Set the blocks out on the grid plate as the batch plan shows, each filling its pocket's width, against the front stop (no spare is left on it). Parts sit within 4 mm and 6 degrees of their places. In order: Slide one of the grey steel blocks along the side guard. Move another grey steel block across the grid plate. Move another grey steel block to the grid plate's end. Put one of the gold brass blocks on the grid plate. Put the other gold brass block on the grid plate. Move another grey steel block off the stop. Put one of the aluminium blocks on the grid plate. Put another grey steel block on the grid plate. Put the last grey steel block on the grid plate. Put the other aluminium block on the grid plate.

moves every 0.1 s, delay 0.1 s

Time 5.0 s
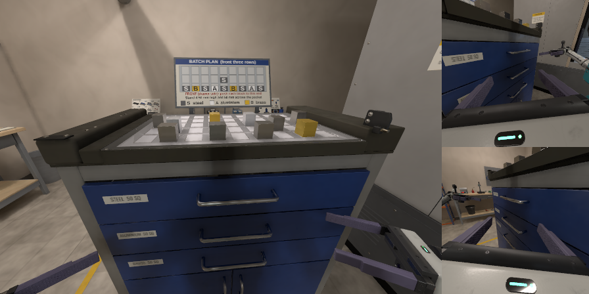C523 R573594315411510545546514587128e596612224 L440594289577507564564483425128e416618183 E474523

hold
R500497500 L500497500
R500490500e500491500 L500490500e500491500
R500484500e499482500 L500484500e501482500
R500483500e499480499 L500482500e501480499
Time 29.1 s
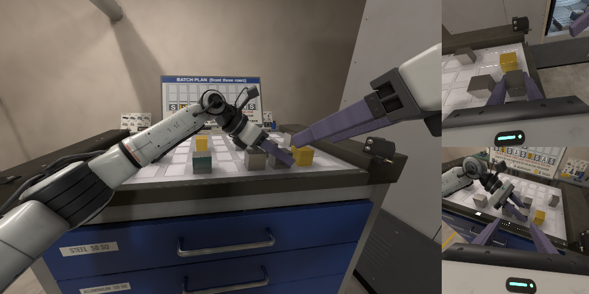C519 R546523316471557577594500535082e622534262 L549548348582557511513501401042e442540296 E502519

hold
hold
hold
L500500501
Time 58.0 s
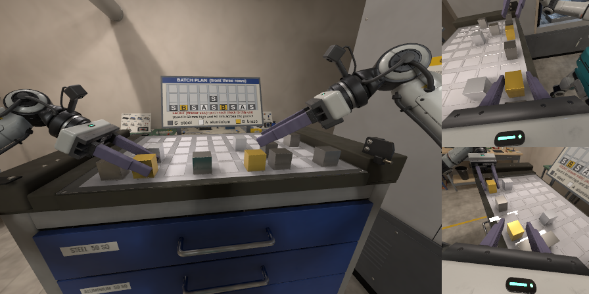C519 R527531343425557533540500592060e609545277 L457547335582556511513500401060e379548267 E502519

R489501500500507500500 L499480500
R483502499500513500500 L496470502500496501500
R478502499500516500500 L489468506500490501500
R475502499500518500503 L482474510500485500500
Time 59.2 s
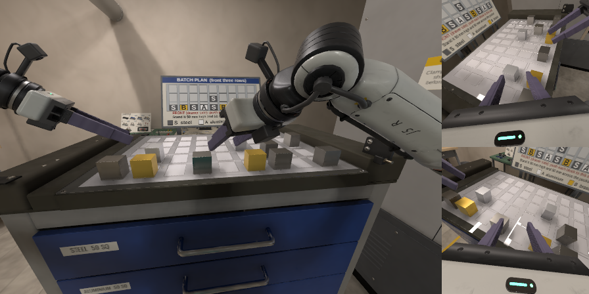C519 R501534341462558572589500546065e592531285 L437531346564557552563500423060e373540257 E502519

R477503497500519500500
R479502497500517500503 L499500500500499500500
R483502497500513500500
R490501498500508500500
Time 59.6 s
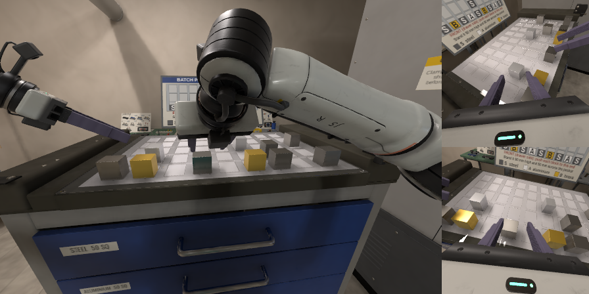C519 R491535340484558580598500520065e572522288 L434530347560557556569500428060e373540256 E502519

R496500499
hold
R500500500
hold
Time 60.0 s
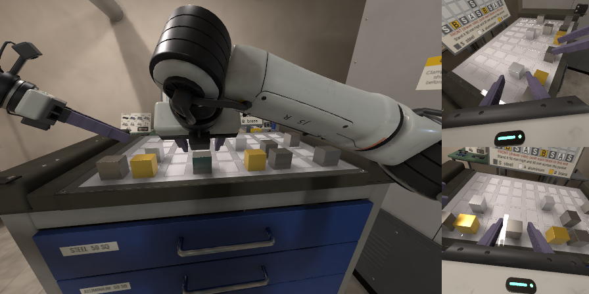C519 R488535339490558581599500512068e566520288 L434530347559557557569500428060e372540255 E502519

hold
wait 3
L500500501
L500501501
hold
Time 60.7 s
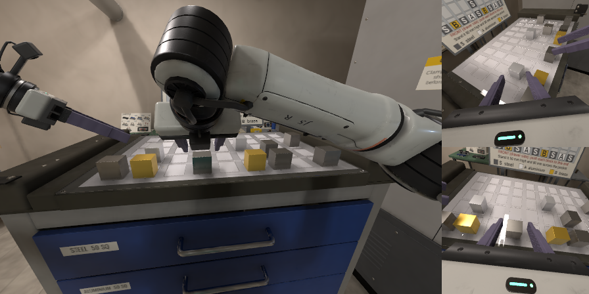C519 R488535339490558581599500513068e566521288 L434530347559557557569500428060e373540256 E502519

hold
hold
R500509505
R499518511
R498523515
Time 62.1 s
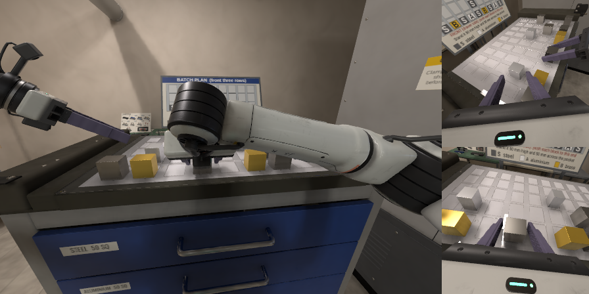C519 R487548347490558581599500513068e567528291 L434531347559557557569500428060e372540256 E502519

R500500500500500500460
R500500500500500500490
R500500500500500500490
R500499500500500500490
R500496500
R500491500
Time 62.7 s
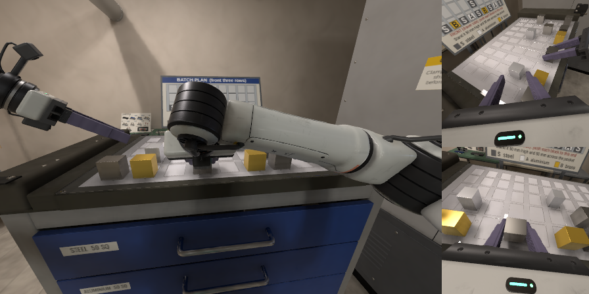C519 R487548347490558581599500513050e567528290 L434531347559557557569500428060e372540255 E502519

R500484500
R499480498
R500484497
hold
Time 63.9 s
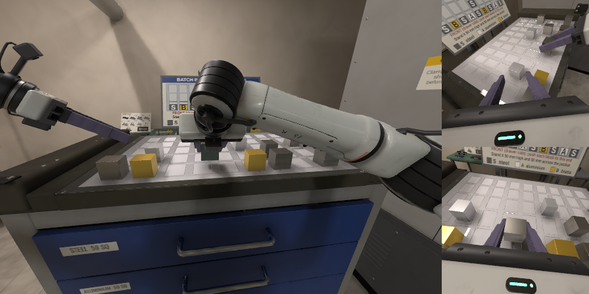C519 R493541356488558581599503513050e570527290 L434531347559557557569500428060e372540255 E502519

R521498531500500503500
R516504524501500502500
R511509516501500502500
R505510506
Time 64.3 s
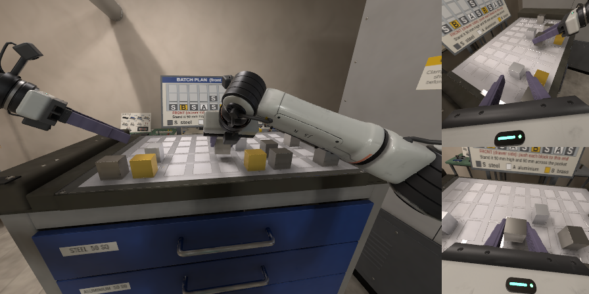C519 R501543369485558580599507513050e576531290 L434531347559557557569500428060e372540255 E502519

R501508500
R499505497
R501502497
R504499495
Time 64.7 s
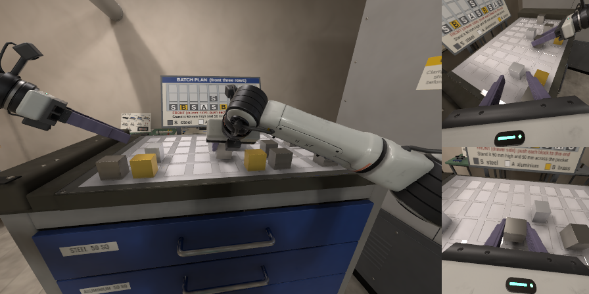C519 R502547370485557581599508513050e578534290 L434531347559557556569500428060e373540255 E502519

R506498494500500499500
R504499494500500496500
R500500495501500493500
R499500497501500494500
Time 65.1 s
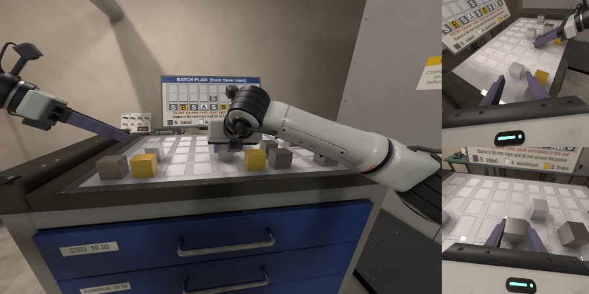C519 R504548368487557581599504513050e580534290 L434531347560557556569500428060e373540255 E502519

R499500497
hold
R499499498
hold
hold
R499501498500500500518
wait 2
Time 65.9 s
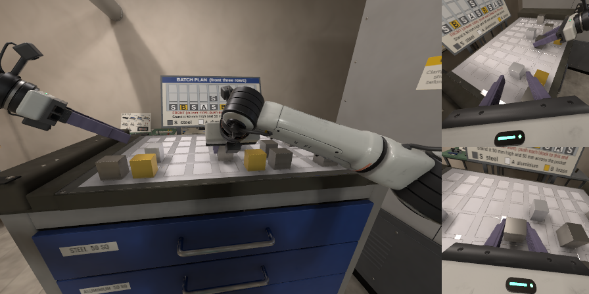C519 R503548368490557581599500513050e578533290 L434531347559557556569500428060e372540255 E502519

hold
R500501499499500500500
hold
R500499500
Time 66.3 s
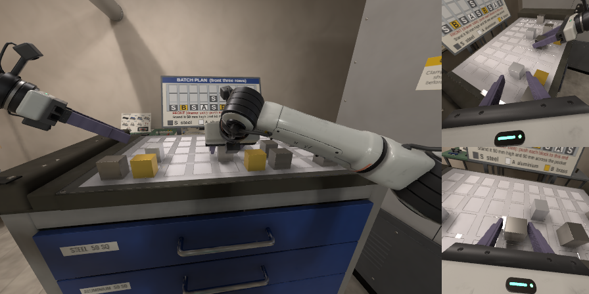C519 R503548368490557581599500513068e578533290 L434531347559557557569500428060e372540256 E502519

R500490500
R500479500e497486497
R500467500
R502462502500500500497
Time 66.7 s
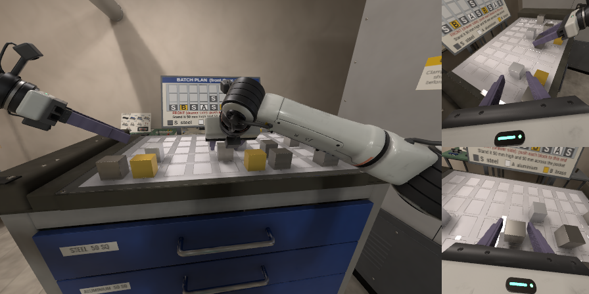C519 R503543368489558581599500513068e577530290 L434531347559557557569500428060e372540255 E502519

R512473513501500500500
R523489524
R529502530502500500495 L501500501
R529508529502501500495
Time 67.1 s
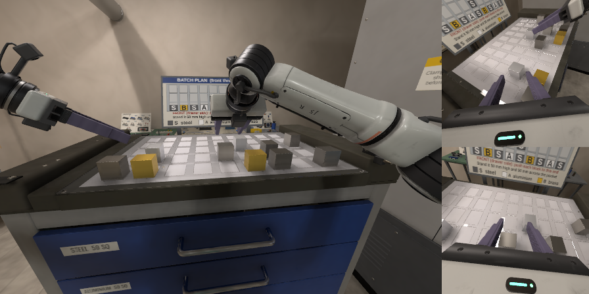C519 R508532373490557581599500513065e576525288 L434531347559557557569500428060e373540256 E502519

R523508523
R516506517
R508503509501500501500
hold
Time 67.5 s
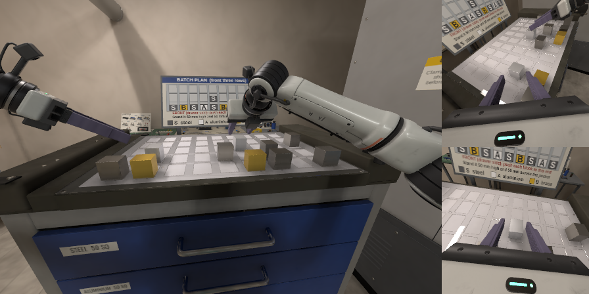C519 R518535384490556582599500512060e580529288 L434531347559557557569500428060e372540256 E502519

hold
R500500500
R500502501
R500509505
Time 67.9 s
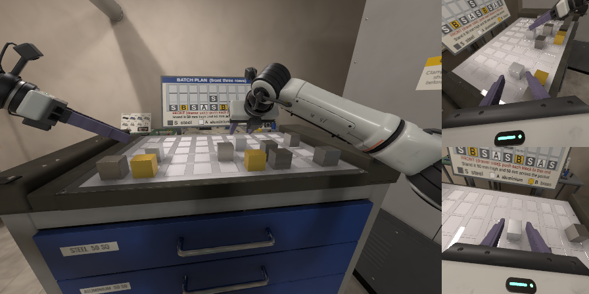C519 R519535384490556583599501512060e581529288 L434531347559557557569500428060e373540256 E502519

R499517510500499499500
R498523514
R498524514
R498519511
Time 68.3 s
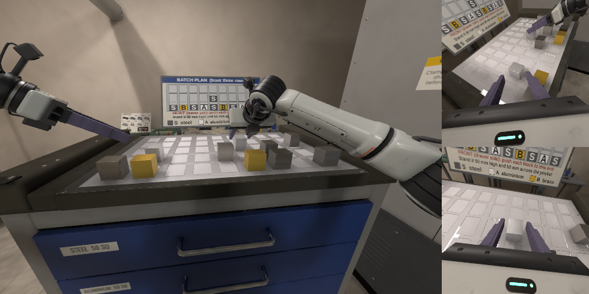C519 R518542388490556582599500513060e580532290 L434531347559557557569500428060e372540256 E502519

R499511507
R500506503
hold
hold
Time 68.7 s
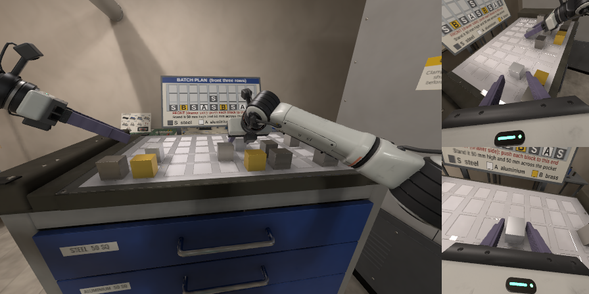C519 R518548392490556582599500513060e579536290 L434531347559557557569500428060e373540256 E502519

R500499500500500500460
R500499500500500500460
R500500500500500500460
R500500500
R500500500500500500460
R500500500500500500490
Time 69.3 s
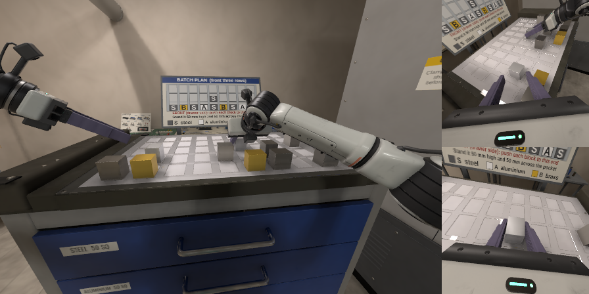C519 R518548392490556582599500513042e579536290 L434531347559557557569500428060e372540256 E502519

R500499500501500500490
R500496500500500500490
R500492500500500500500
R499485500
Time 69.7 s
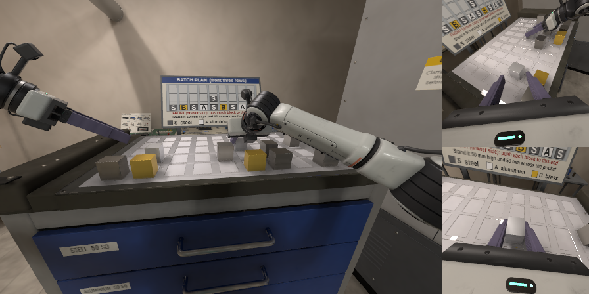C519 R518548392489555583599500513042e579535290 L434531347559557557569500428060e372540256 E502519

R500483499
R500487499
hold
hold
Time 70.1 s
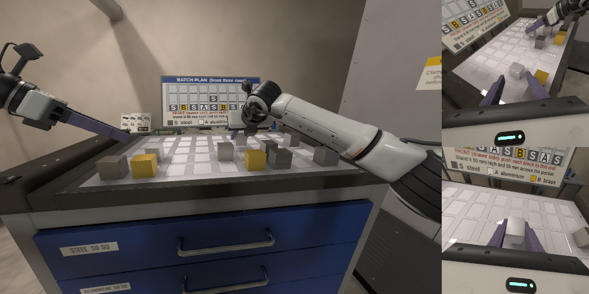C519 R518542392489556582599500513042e578533290 L434531347559557557569500428060e373540256 E502519

hold
R496491495500496500500
R492482490500490500500
R488478485500486500500
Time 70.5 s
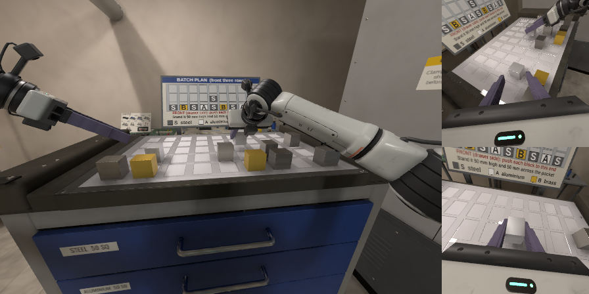C519 R517540391488556582599500515042e578532290 L434531347559557556569500428060e373540255 E502519

R486481483499484499500
R484486482499483499500
R484491482500482499500
R485495481500482499500
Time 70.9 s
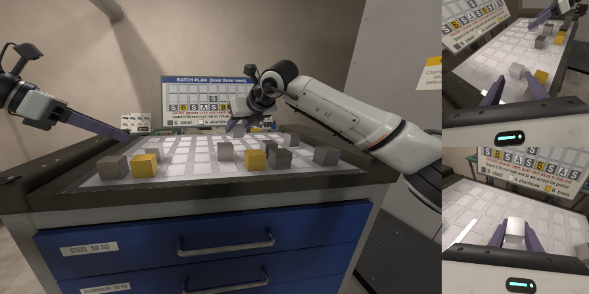C519 R511533384469557576592499538042e581530289 L434531347560557557569500428060e373540256 E502519

R485497481499482500500
R484498481499482500500
R485499481500482499500
R485499480500483499500
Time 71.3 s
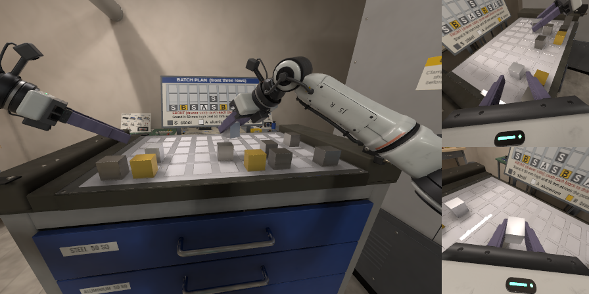C519 R504531376450557565578499562042e584533288 L434531347560557556569500428060e372540256 E502519

R485500480499483499500
R485500480499482499500
R486500479499482500500
R487499479499482500500
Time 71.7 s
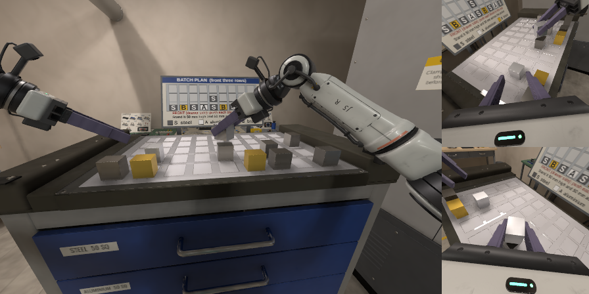C519 R498531367435559548559498581042e583535289 L434531347559557557569500428060e373540256 E502519

R487500480499483499500
R486500480500483499500
R486501480500483499500
R488501480499483499500
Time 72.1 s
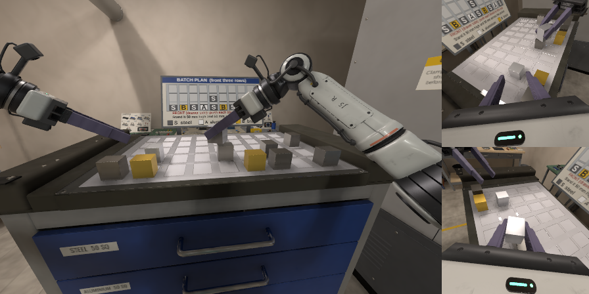C519 R492531358425560529535498594042e580535290 L434531347559557557569500428060e373540256 E502519

R489502480499483499500
R489504481500484499500
R489507482500485499500
R490512483499486499500
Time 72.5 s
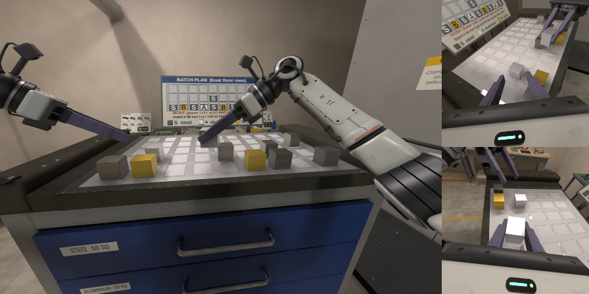C519 R487532350421561510512499599042e573535291 L434531347559557557569500428060e372540256 E502519

R492518485499488499500
R494523488500490500500
R496525491500493500500
R498520495
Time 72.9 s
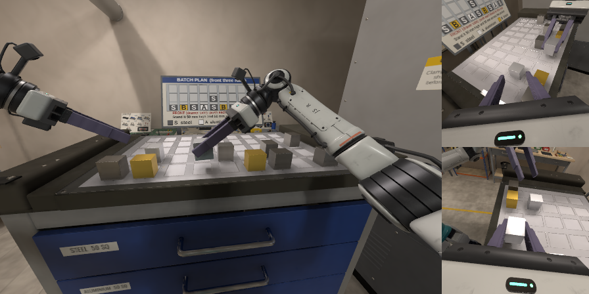C519 R483541343422562493490499600042e569538293 L434531347559557557569500428060e373540256 E502519

R500513498500499500500
R501507499
R500503498
R497500496
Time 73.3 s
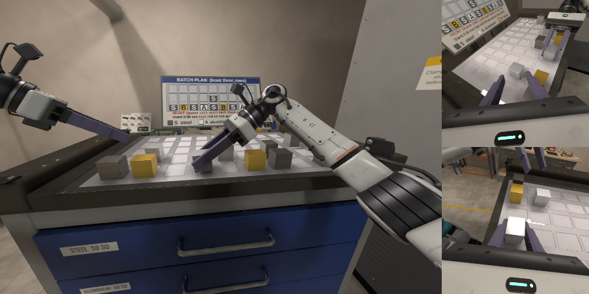C519 R482548341422562490487499599042e570543293 L434531347559557557569500428060e372540256 E502519

R496500494499500501500
R498500494499500504500
R500501495499500506500
R500501497499499505500
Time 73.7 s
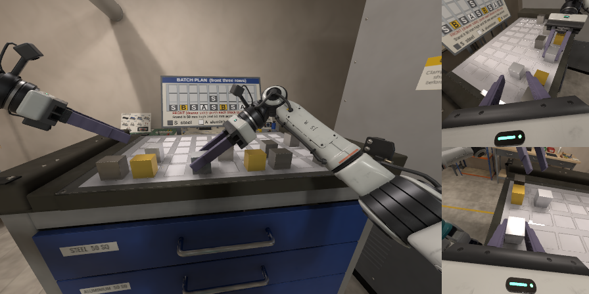C519 R481548340421561490487500599042e572546293 L434531347559557557569500428060e372540256 E502519

R501501499
R501501499500500500500
hold
R500501499
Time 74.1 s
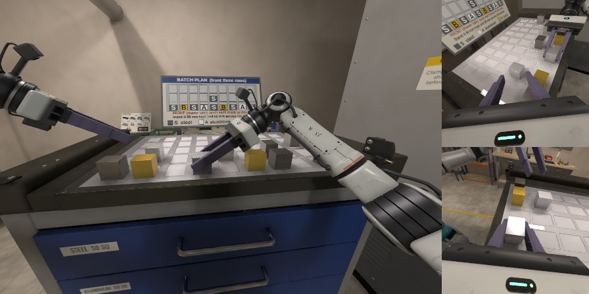C519 R482548339418556490487499599042e574548293 L434531347560557557569500428060e373540256 E502519

hold
R500502499500500500518
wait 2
R500502499499500500500
hold
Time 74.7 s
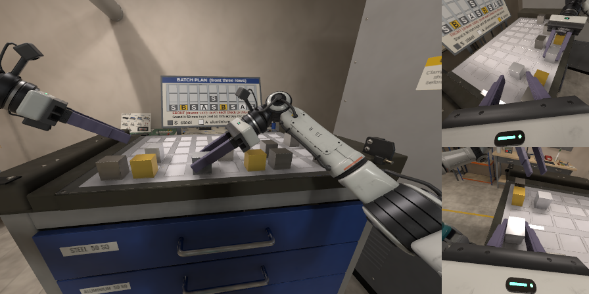C519 R482548339418556490487499599043e574549293 L434531347559557557569500428060e372540256 E502519

hold
R500498501
R501486501
R502474501500501500500
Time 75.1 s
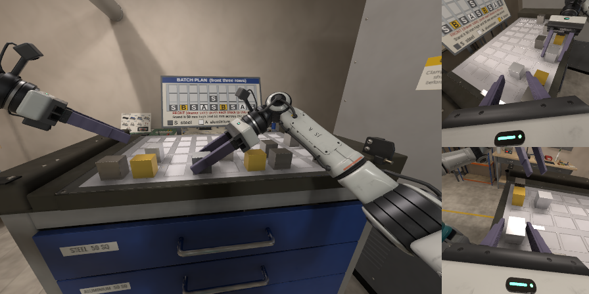C519 R482547339418556489487500599060e574549293 L434531347559557557569500428060e372540256 E502519

R510468507500506500500
R521470514500511500500
R530480520500515500500
R534492524500517500500
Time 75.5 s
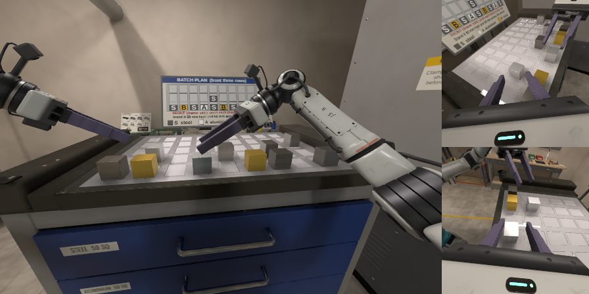C519 R488534343417556499499500600060e576541292 L434531347560557557569500428060e373540256 E502519

R536499525501518500500
R536501524501518500500
R536501524500518501500
R536501524500518501500
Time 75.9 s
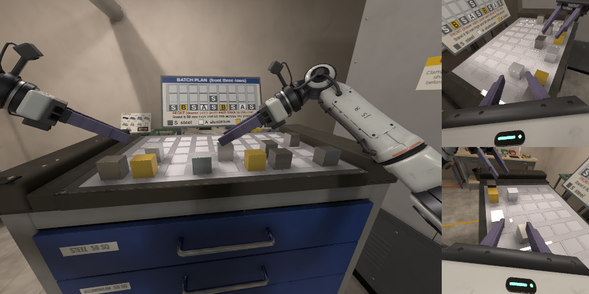C519 R504533354420555522526499597060e588542289 L434531347560557557569500428060e372540256 E502519

R536502524500518500500
R536501524500518500500
R537501523500518500500
R538501523500518500500
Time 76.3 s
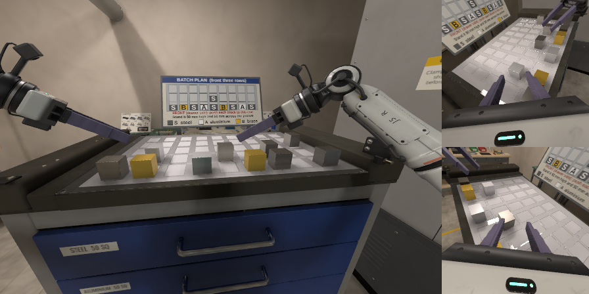C519 R520534365428555543552500586060e598543284 L434531347560557557569500428060e372540256 E502519

R538501523500518500500
R537501523500518500500
R538500523500518500500
R538500523500518499500
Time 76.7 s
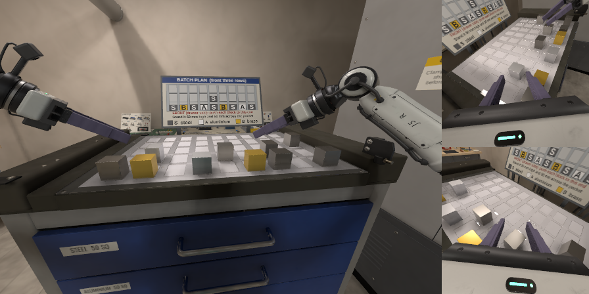C519 R535535374441555559571500571060e604542281 L434531347560557557569500428060e372540256 E502519

R539500523500518500500
R538502522500518500500
R539501522500518500500
R539500522500518500500
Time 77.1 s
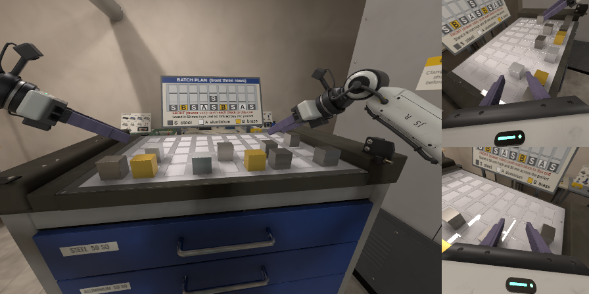C519 R552535384459555573587500549060e606540279 L434531347559557557569500428060e372540256 E502519

R538500521500518500500
R536502519500517499500
R531501516501514499500
R523500512501511500500
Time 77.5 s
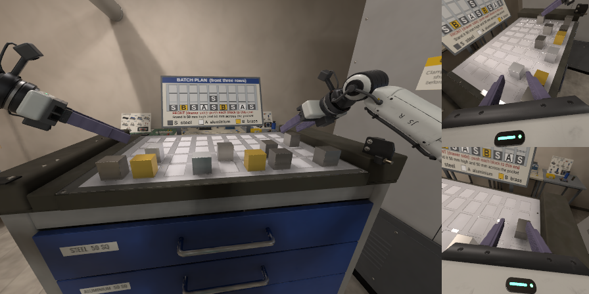C519 R571535394482555581598500521060e605538279 L434531347559557557569500428060e372540256 E502519

R512500506500506500500
hold
R500500500
hold
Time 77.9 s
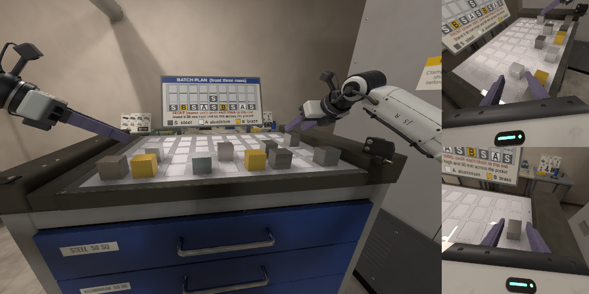C519 R575535396488555583599500514060e604537280 L434531347559557557569500428060e373540256 E502519

R500501501
R499509505500501500500
R498518510
R498523514
R499523515
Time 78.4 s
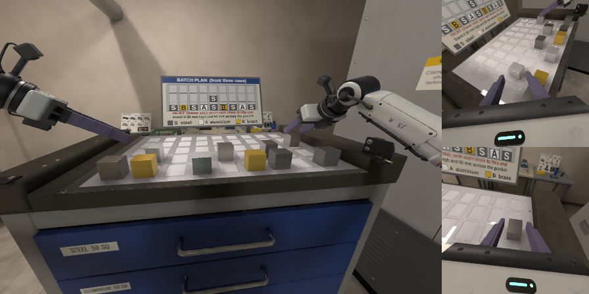C519 R575539399489555583599500513060e603539281 L434531347559557557569500428060e373540256 E502519

R499519511
R499512507
R499506503
hold
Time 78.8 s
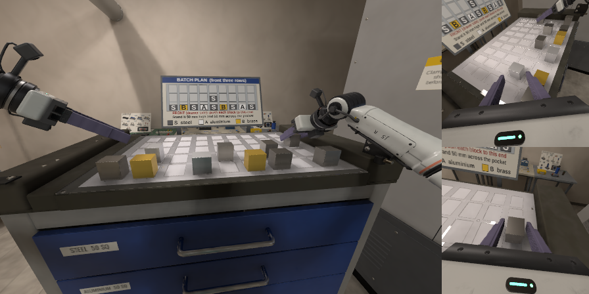C519 R574547404489555583599500513060e601542282 L434531347559557557569500428060e372540256 E502519

hold
R500499500500500500460
R500499500500500500460
R500500500500500500460
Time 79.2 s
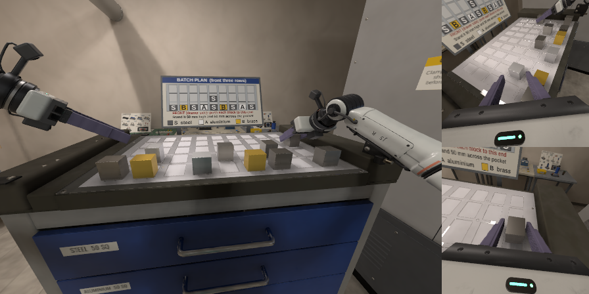C519 R574548404489555583599500513060e601542283 L434531347559557557569500428060e372540256 E502519

R500500500500500500460
R500500500500500500490
R500500500500500500490
R500499500500500500490
R500496500
R500492500
R500484500
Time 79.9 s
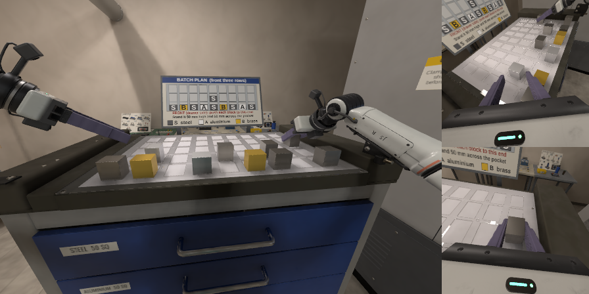C519 R574548404489556582599500513042e600542283 L434531347559557557569500428060e372540256 E502519

R499478499
R498482499
R499490498
R500495499
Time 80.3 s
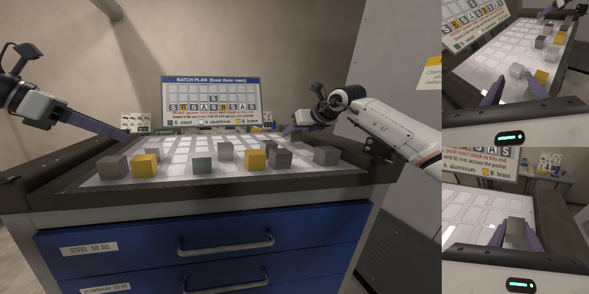C519 R574543404489556582599500513042e598539283 L434531347559557557569500428060e373540255 E502519

R500496499501500500500
hold
hold
hold
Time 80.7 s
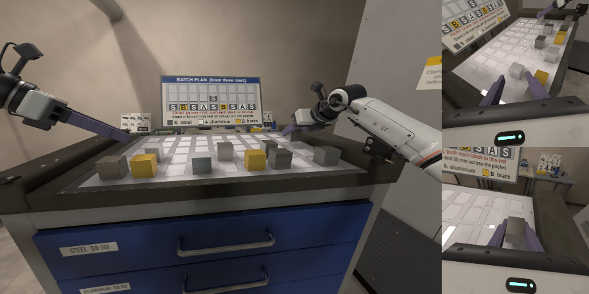C519 R574542404489555583599500513042e598539283 L434531347559557556569500428060e372540255 E502519

hold
R500496498
hold
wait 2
R492486493500496500500
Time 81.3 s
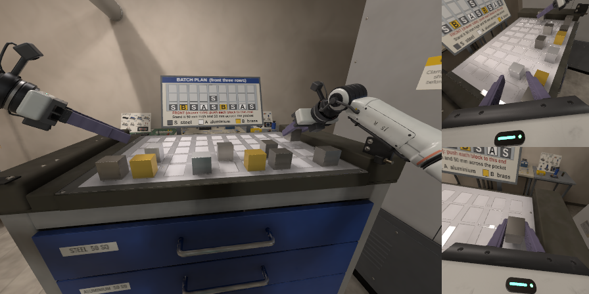C519 R574542404489555583599500513042e599538283 L434531347559557556569500428060e372540255 E502519

R484474487500491500500
R476467482500487499500
R471469479500484499500
R468476477500482499500
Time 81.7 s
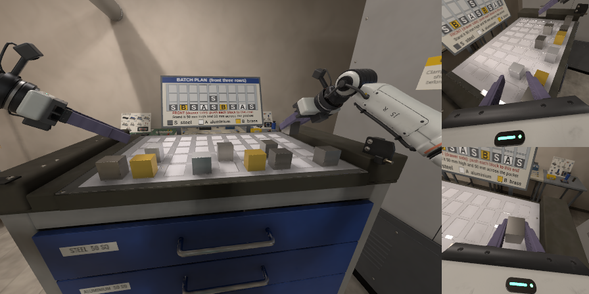C519 R568534399480556580597500525042e598535283 L434531347559557556569500428060e372540255 E502519

R469487476500482499500
R470494476500482500500
R470498476499482500500
R469499476499482499500
